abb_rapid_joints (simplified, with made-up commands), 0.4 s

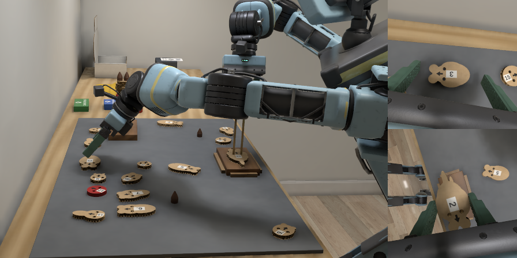R joints 152 26 -99 111 -57 68 -25, 408 -10 195, -8 30 -95, 97 25 0, 56. L joints 125 6 -105 49 -113 60 64, 788 102 66, 62 12 -78, 18 -98 0, 110. Torso joints 327. Base. Camera 272 1290 515, 19 -94 -30, -98 -21 4
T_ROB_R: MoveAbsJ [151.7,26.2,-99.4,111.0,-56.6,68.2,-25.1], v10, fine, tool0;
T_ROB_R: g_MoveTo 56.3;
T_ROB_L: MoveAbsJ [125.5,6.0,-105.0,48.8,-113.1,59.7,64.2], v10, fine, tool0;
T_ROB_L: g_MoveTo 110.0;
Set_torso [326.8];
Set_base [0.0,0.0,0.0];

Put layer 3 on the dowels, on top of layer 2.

T_ROB_R: MoveAbsJ [151.4,26.2,-99.6,111.0,-56.6,68.2,-25.1], v10, fine, tool0;
T_ROB_R: g_MoveTo 71.3;
Set_base [-0.1,0.0,0.0];
